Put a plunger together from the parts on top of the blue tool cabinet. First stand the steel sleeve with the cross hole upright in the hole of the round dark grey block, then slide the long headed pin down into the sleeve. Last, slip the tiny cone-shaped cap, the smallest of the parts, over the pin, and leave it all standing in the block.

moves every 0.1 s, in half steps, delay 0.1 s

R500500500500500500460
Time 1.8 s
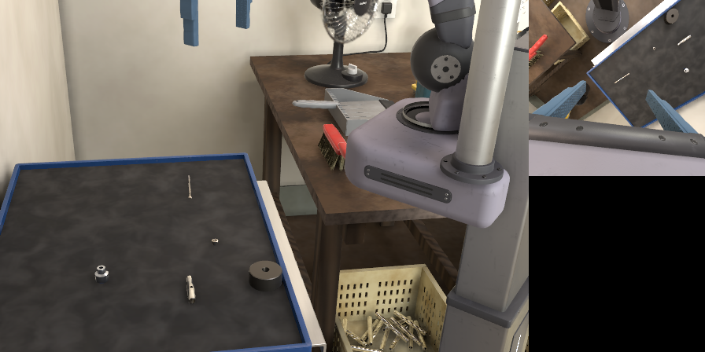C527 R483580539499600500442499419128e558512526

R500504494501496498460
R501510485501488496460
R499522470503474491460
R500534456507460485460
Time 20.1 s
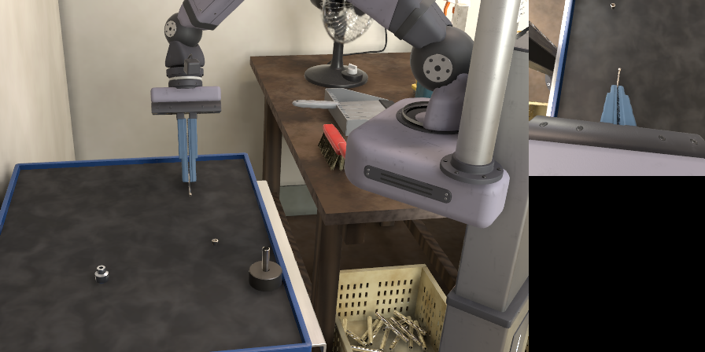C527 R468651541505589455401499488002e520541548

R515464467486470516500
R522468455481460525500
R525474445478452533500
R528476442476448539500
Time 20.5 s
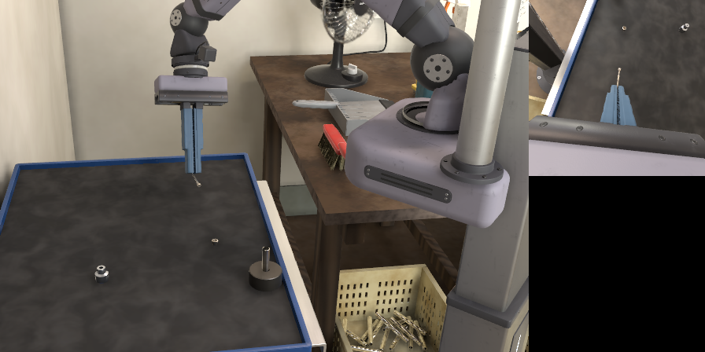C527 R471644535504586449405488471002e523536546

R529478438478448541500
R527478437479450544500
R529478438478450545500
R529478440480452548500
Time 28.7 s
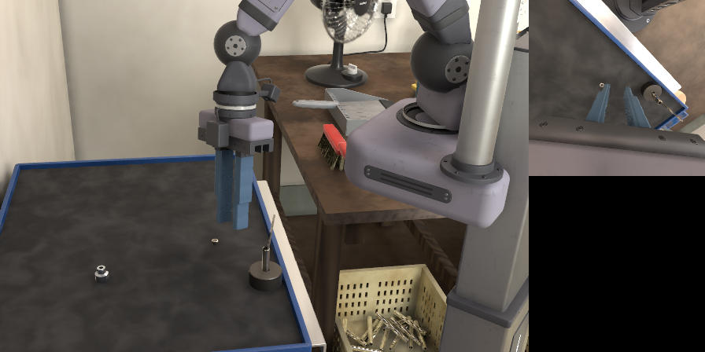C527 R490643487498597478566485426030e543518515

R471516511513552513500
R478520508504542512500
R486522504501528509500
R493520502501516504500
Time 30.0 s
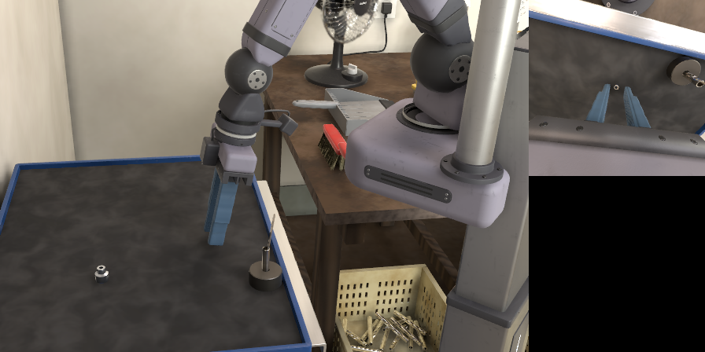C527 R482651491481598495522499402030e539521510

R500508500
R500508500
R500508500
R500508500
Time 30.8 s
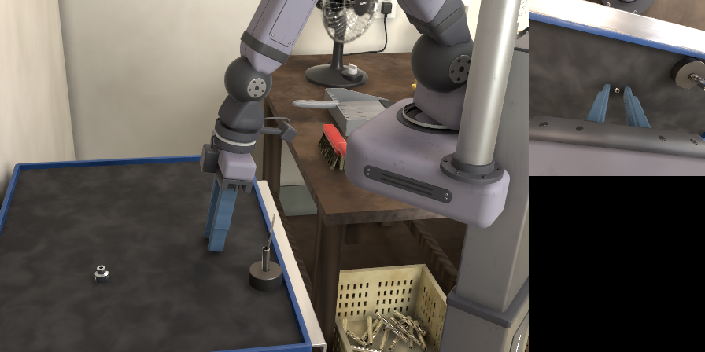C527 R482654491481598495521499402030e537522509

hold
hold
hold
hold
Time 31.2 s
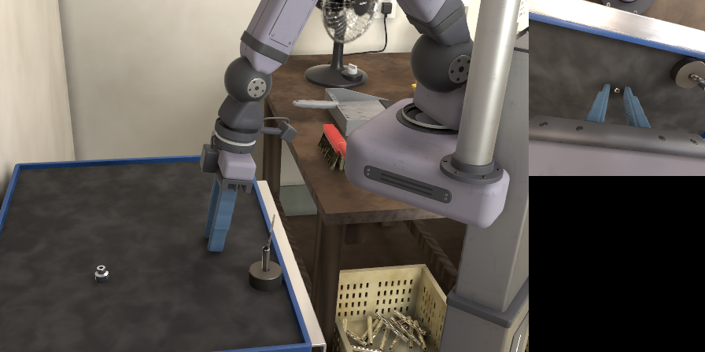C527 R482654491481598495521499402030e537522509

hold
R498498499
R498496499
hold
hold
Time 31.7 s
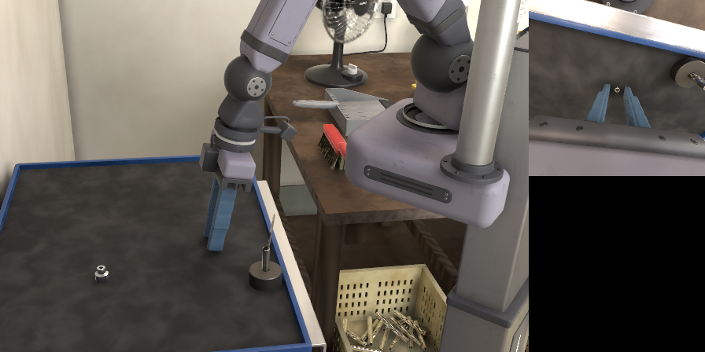C527 R482654491481598495521499402030e537522509

hold
R500500500500500500470
hold
hold
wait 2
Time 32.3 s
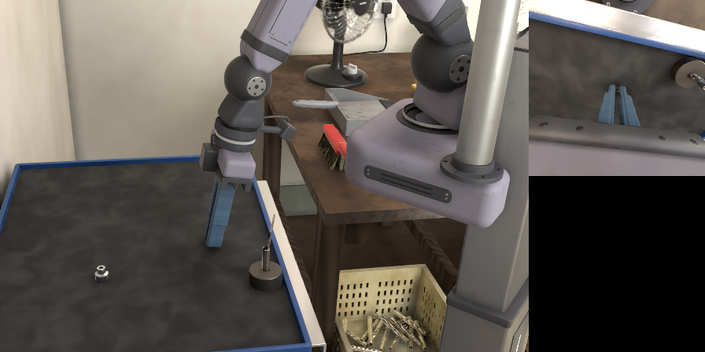C527 R482653491481598495521499402009e537522509

hold
R500492500
R501480498
R507462492500498500500
R514444484500494500500
R525430468500488500500
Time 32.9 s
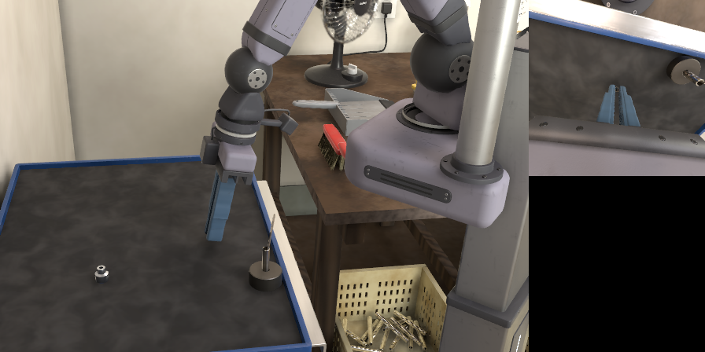C527 R483649490480598495522499402009e541520510

R536420457500484500500
R545412448501482498500
R551412441501480498500
R552414439501480498500
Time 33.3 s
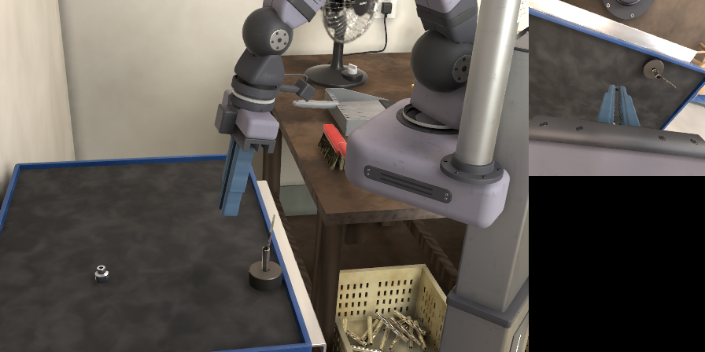C527 R489634483480598493531500405009e556513513

R549420443499480497500
R541436453499482497500
R533458465499486497500
R520482479501492498500
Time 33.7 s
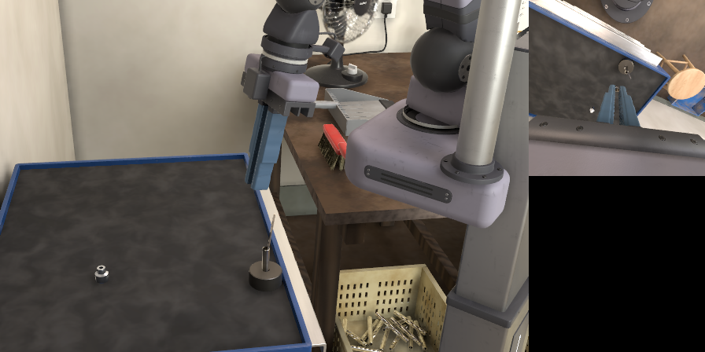C527 R500616470482598490545500411009e568510517

R508496490501496498500
R501502496
hold
hold
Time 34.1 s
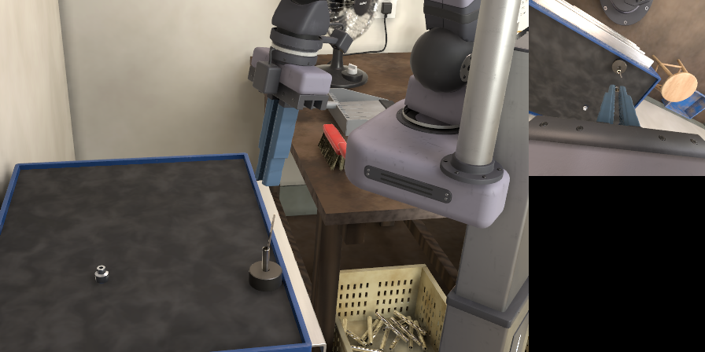C527 R504612466484598490550499413009e569510517

hold
R508510496
R515522494
R515524494
R509520497
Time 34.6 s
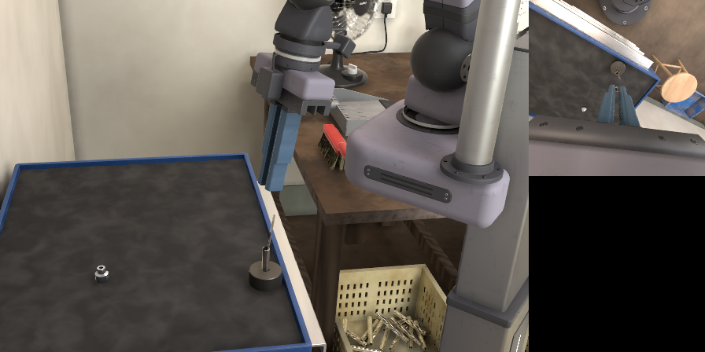C527 R505614466484598490550499413009e568510517

R504516499
R502512501
R500510500
R500508500
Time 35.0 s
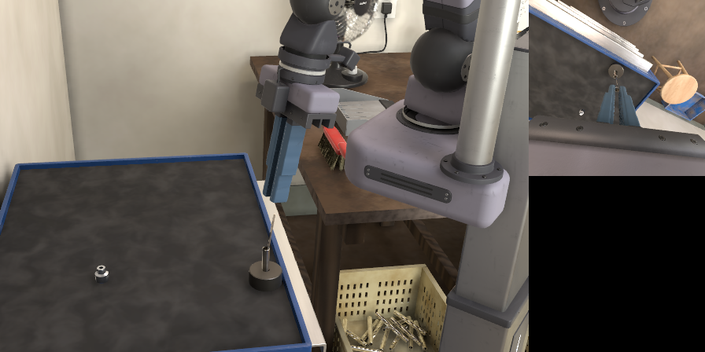C527 R506618465484598490550499413009e568510516

hold
R500502500
hold
hold
hold
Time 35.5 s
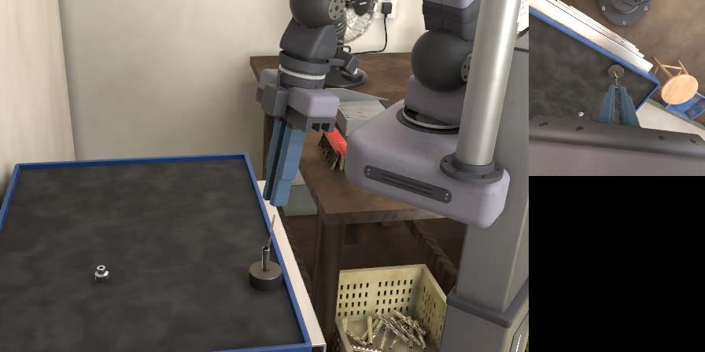C527 R506619465484598490549499413009e567510516

R498502499
R498504499
R499506497
R501506498
R500506500
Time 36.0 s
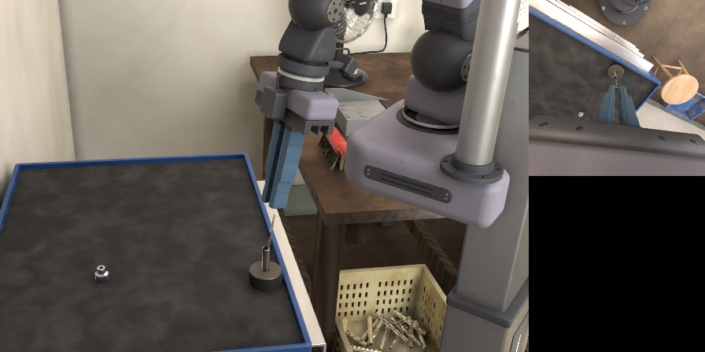C527 R506620465484598490549499413009e567511515

R500506500
R500506500
R500508500
R500508500
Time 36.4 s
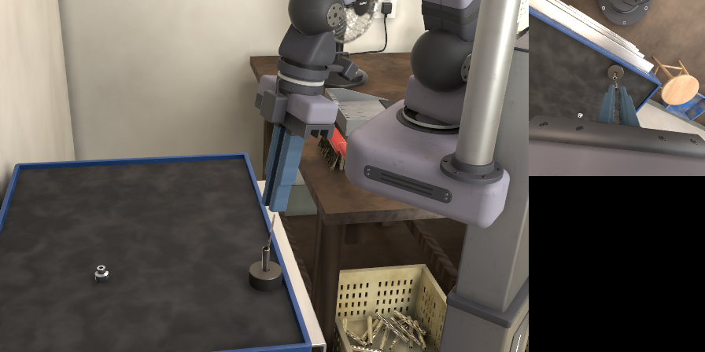C527 R506621465484598490549499413009e566511515

R500506500
R500506500
R500506500
R500506500
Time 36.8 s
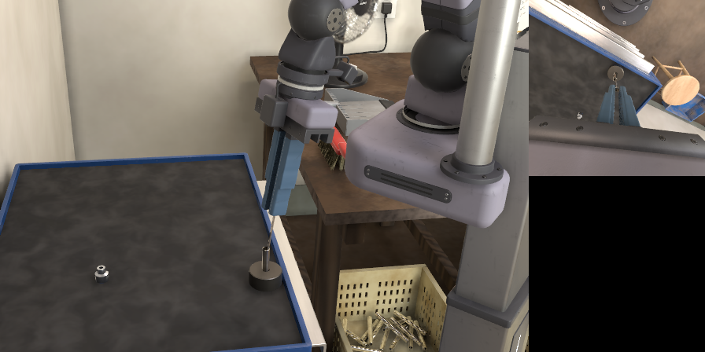C527 R506623465484598490549499413009e565511514

R500506500
R500500500
hold
hold
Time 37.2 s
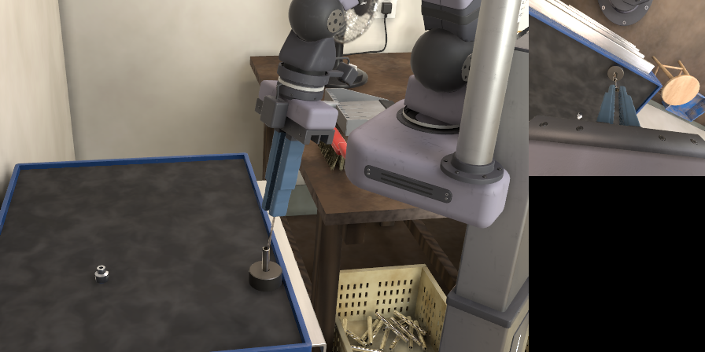C527 R506623465483598490549499413009e565511514

hold
hold
hold
R502494501
R502488501
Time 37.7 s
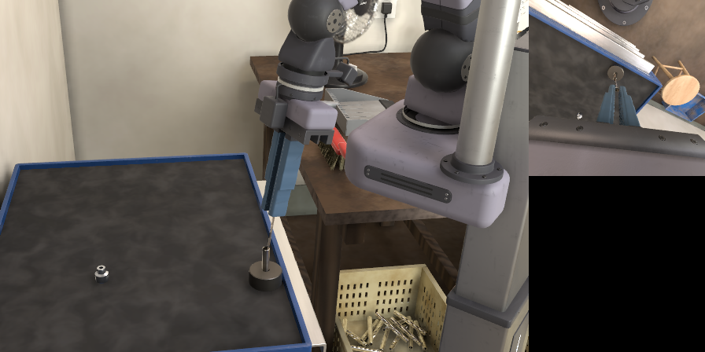C527 R506623465484598490549499413009e565511514

R501482503
R501480503
R501482503
R500486500
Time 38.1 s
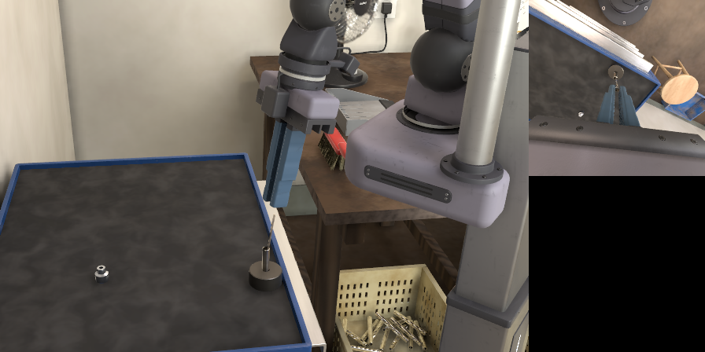C527 R507619465483598490549499413009e567510516

R500494500
R500504500
R500508500
R500506500
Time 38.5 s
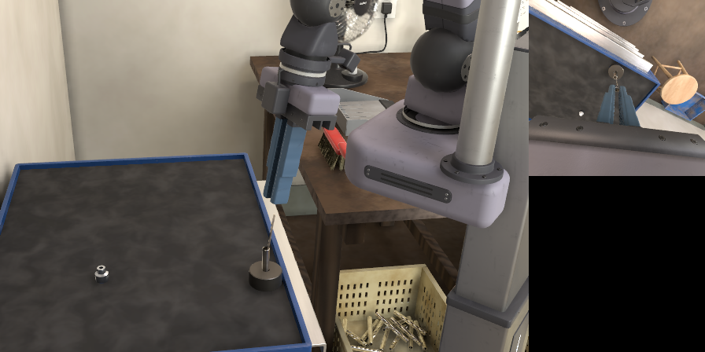C527 R507619466484598490549499413009e568510516

R500504500
hold
hold
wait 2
R500504500
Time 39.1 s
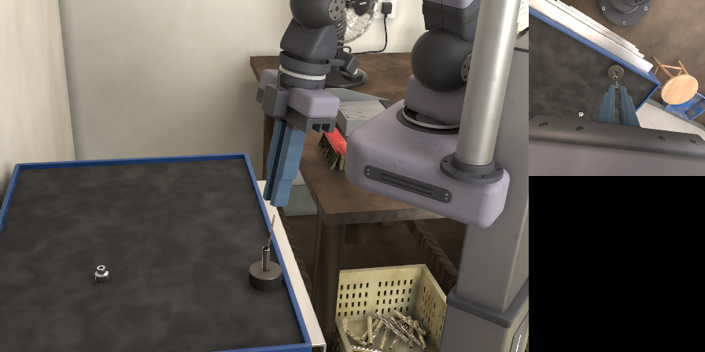C527 R507619466484598490549499413009e567510516

R501506498
R501506498
R500506500
R500508500
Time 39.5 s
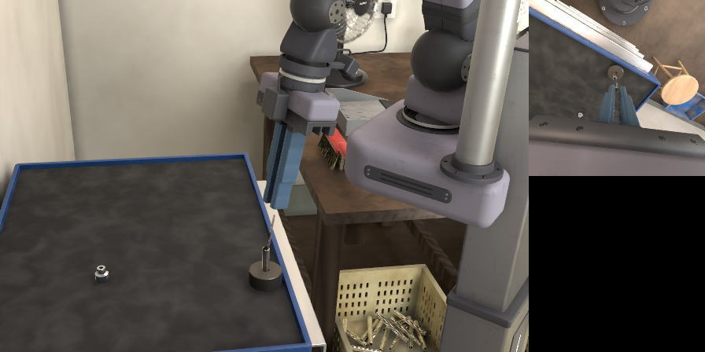C527 R507621465484598490550499413009e567510515

R500508500
R500508500
R500508500
R500508500
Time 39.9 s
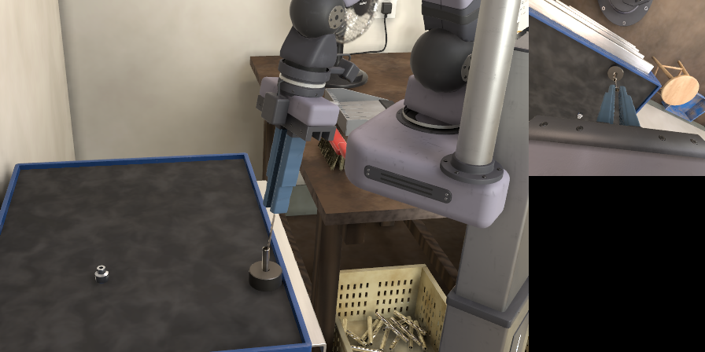C527 R507622465484598490549499413009e566511515

R500506500
R500504500
R500506500
R498510499
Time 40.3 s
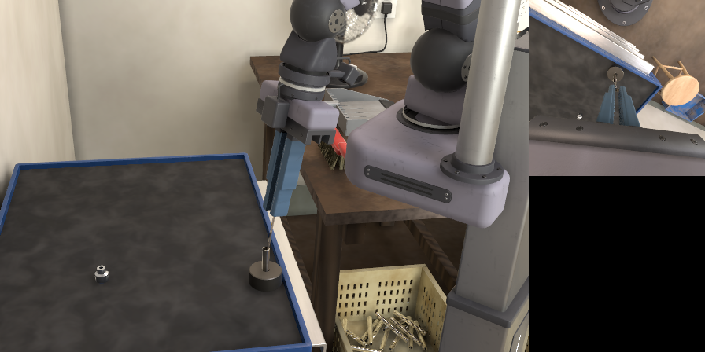C527 R507623465483598490549499413009e565511514

R500500500
hold
hold
hold
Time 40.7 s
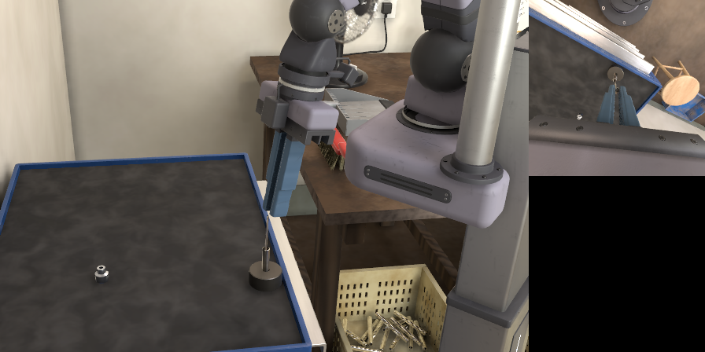C527 R507624465484598490549499413009e565511514

R500500500
hold
hold
R500494500
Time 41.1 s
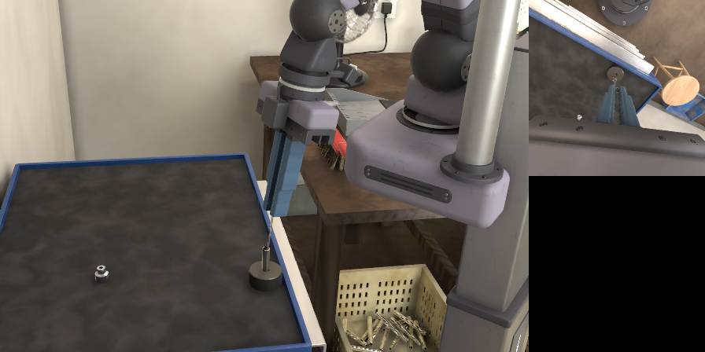C527 R507624465484598490549499413009e565511514

R500488500
R500482500
R500480500
R500482500
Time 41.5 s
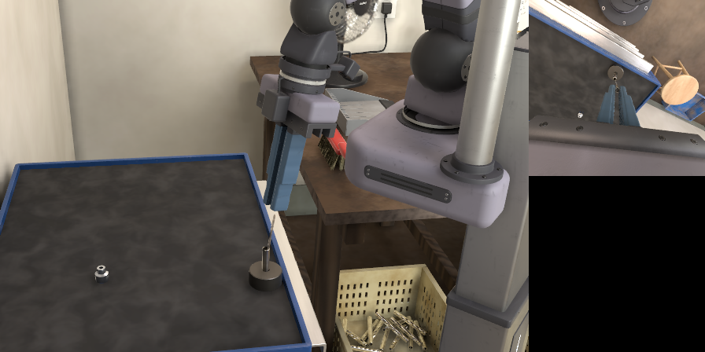C527 R507621465483598490549499413009e566511515

R500486500
R500494500
R500502500
R500508500
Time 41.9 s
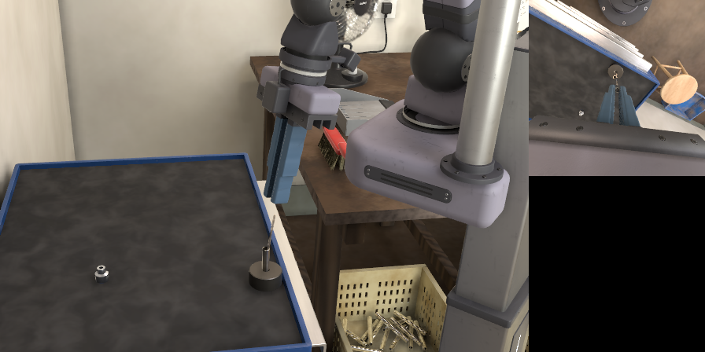C527 R507618465484598490549499413009e568510516

R500508500
hold
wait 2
R500502500
R501504498
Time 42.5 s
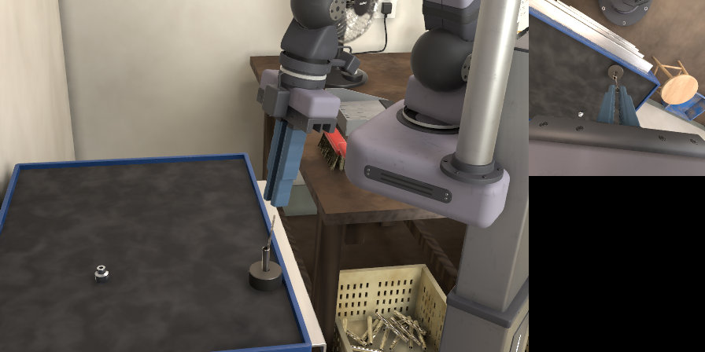C527 R507619465484598490549499413009e567510516

R499506497
R498506499
R498506499
R500508500
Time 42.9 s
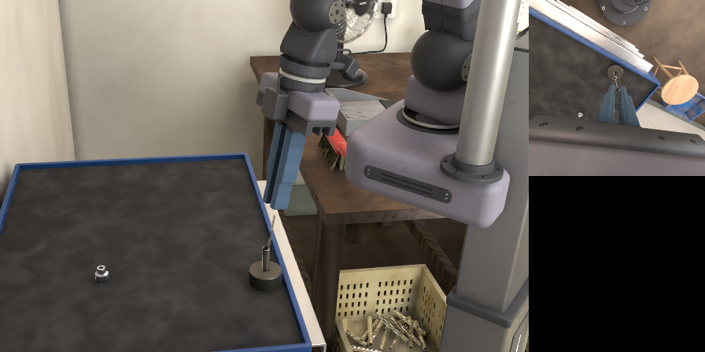C527 R507621465484598490550499413009e566511515

R500510500
R500508500
R500508500
R500506500
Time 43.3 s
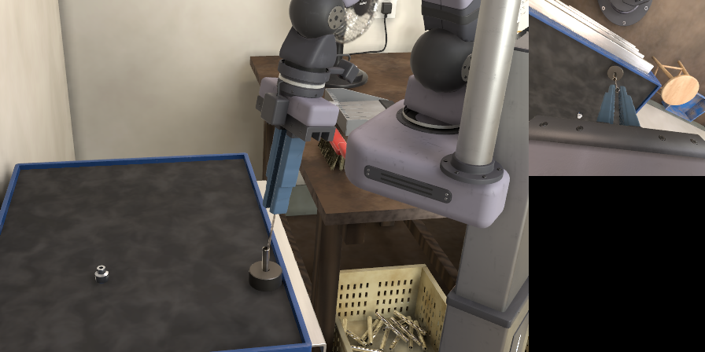C527 R507622465484598490549499413009e566511514

R500506500
R500506500
R500506500
R500500500
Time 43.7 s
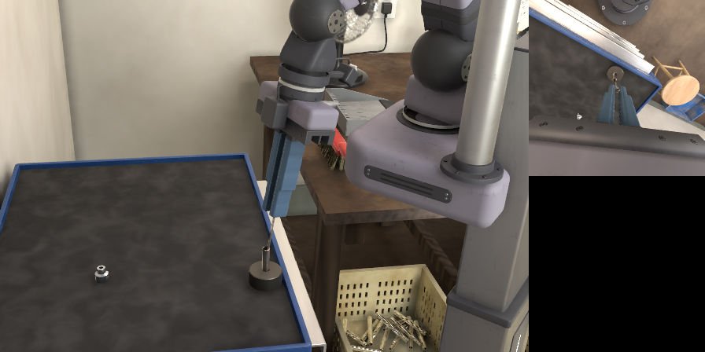C527 R506624465483598490549499413009e565511514

R500498500
hold
hold
hold
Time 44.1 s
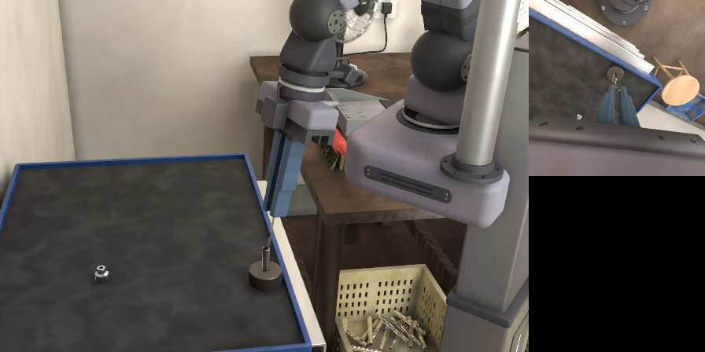C527 R507624465484598490549499413009e565511514

hold
R500494500
R500488500
R500482500
R502480501
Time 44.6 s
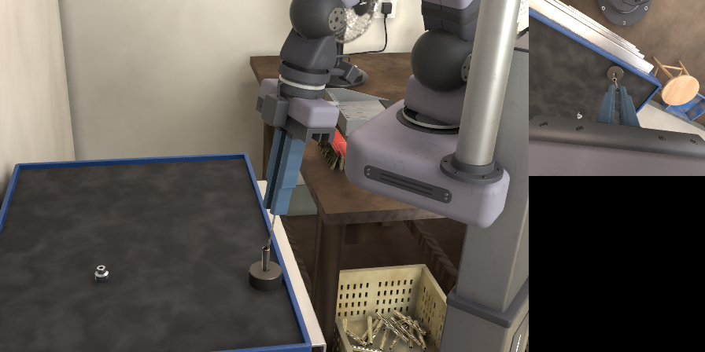C527 R507622465484598490549499413009e566511514

R502482501
R500486500
R500496500
R498504499
